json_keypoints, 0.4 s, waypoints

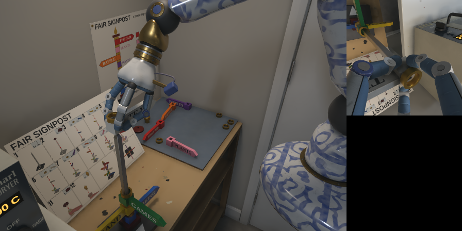R 511 336 393, 11 56 -82, 55 66 51, 24, tips 0 -13 146, 11 6 147, -31 17 149. Base. Camera 167 671 715, 44 -72 -54, -85 -52 1
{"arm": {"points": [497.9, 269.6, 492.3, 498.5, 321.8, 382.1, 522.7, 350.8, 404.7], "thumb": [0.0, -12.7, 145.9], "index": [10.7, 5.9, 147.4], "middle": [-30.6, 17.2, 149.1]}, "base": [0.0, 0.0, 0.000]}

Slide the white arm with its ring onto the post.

{"arm": {"points": [498.2, 269.6, 452.3, 502.8, 326.6, 345.8, 518.9, 345.9, 360.8], "thumb": [0.0, -10.1, 144.7], "index": [6.6, 8.7, 146.4], "middle": [-18.1, 10.1, 145.8]}, "base": [0.0, 0.1, 0.000]}
